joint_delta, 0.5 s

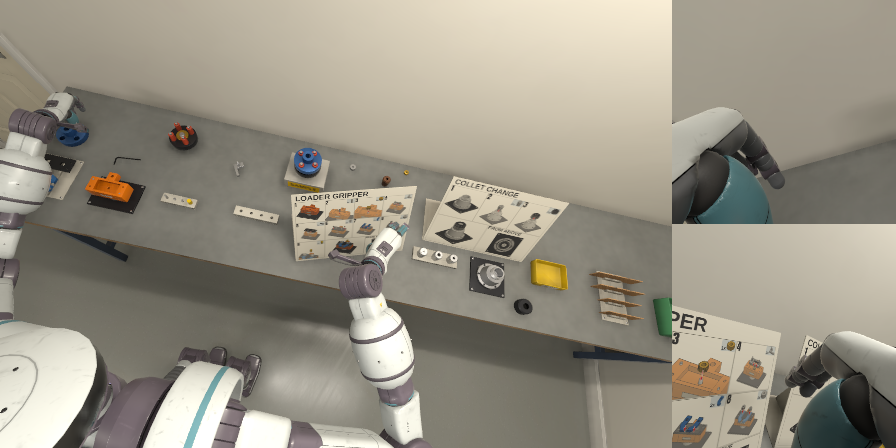R joints 4 65 19 134 24 -81 60, 567 -517 246, 30 -17 -94, 81 -48 35, 119, tips 21 -14 152, 30 130 154, 6 130 155. L joints 44 47 -6 87 23 -62 30, 810 622 141, 26 12 -96, -87 -41 -28, 36, tips 21 -19 154, 21 -97 155, 9 -54 93. Torso joints 520. Base. Camera 231 -329 1169, 37 -3 -93, 20 -97 11

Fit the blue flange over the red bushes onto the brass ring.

R500500499500499500500500t500500500i500500500m500500500 L595519484308577443423501t500500500i500500500m500500500 B500500500
